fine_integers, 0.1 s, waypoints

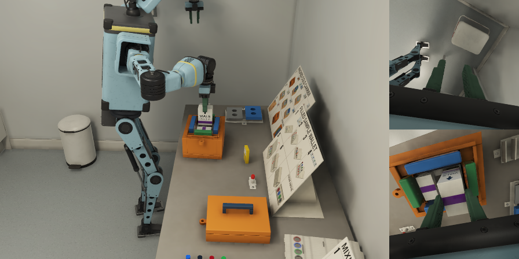R 297 -400 193, 0 0 -100, 31 95 0, 38. L 413 443 356, 1 0 -100, 100 -6 1, 32. Base. Camera -41 -1970 1036, 15 84 -51, 98 -19 -2
29740,-39983,19286,-4934,-30990,25,3824,41274,44320,35604,22885,21459,105,3151,0,0,0

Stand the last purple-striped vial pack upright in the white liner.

29721,-39947,18562,-4929,-30988,23,3565,41238,44360,35596,22878,21442,38,3151,-8,-12,0
